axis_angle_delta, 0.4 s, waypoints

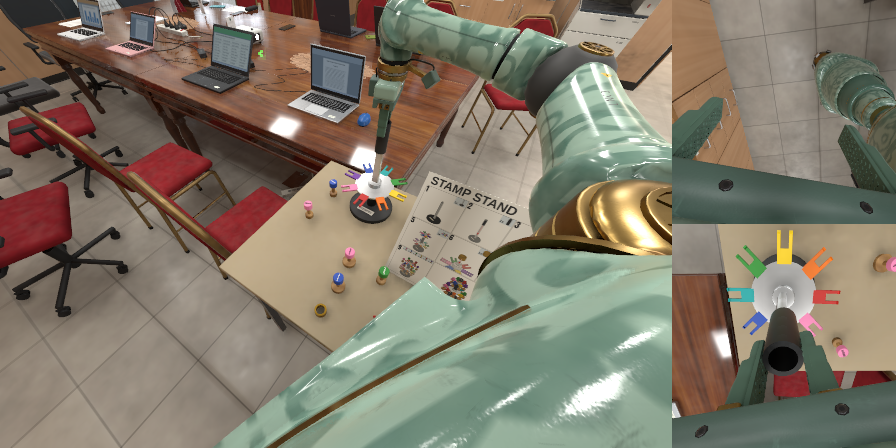R 489 -478 1089, 1 0 -100, -54 84 -1, 31. L 170 502 1313, 0 0 -100, 0 -100 0, 110. Base. Head -37 53. Camera 107 -45 1424, 49 -36 -80, -60 -80 0

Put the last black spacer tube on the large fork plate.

right position: 0.0 0.1 -4.9; rotation: 0.55 0.83 -0.06 0.2; gripper: 2.0
left position: 0.0 0.0 0.0
base: 0.0 0.0 0.0
